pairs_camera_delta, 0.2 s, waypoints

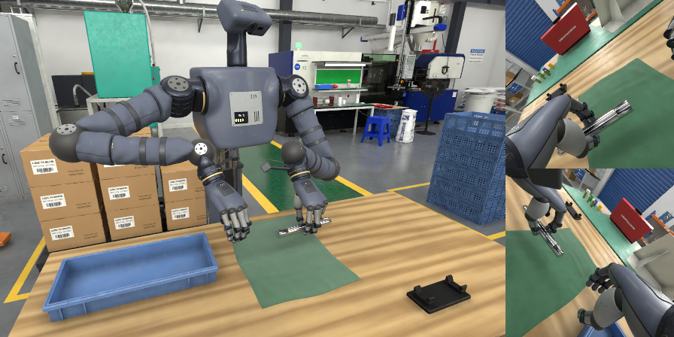R -49 162 742, 1 94 33, 72 22 -66, 43, tips 15 18 124, 21 76 125, 4 76 125, -12 77 122, -28 79 109. L 150 169 808, 0 95 33, -43 -29 85, 17, tips 16 -28 124, 24 -60 125, 7 -60 124, -10 -42 56, -22 -41 51. Base. Camera 1310, 0 -95 -33

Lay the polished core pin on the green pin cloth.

R: position x=+1 y=+0 z=+0 rotation rx=-0.3 ry=+0.4 rz=+0.2 grip=+1 thumb thumb_x=+0 thumb_y=+0 thumb_z=+0 index index_x=+0 index_y=+0 index_z=+0 middle middle_x=+0 middle_y=+0 middle_z=+0 ring ring_x=+0 ring_y=+0 ring_z=+0 little little_x=+0 little_y=+0 little_z=+0 | L: position x=+0 y=-2 z=-1 grip=-15 thumb thumb_x=+4 thumb_y=-32 thumb_z=-13 index index_x=-3 index_y=+15 index_z=-6 middle middle_x=-2 middle_y=+14 middle_z=-7 ring ring_x=+0 ring_y=+0 ring_z=+0 little little_x=+1 little_y=+0 little_z=+0 | base forward=-37 left=+1 turn_left=-3.1
